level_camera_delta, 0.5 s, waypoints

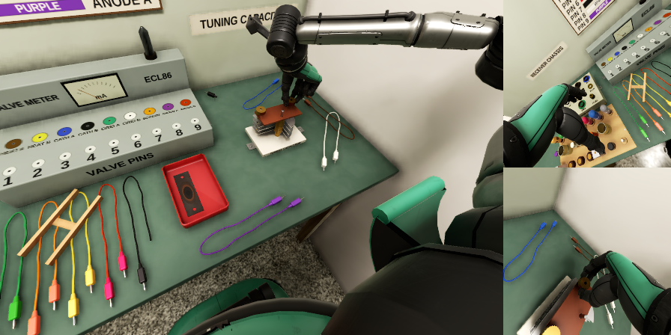R 135 355 490, -2 100 1, 77 1 64, 19, tips 14 29 124, 24 63 125, 7 63 125, -10 43 57, -22 42 52. L -454 190 -25, 0 100 0, 46 0 -89, 96, tips 15 12 123, 21 -106 124, 4 -106 125, -13 -107 122, -28 -104 102. Base. Head -28 47. Camera 1261, 6 81 58, 100 -7 0

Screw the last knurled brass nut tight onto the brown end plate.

R499501500499567499503t500499500i500502500m500502500r500500500l501499500 L500500500 B500500500
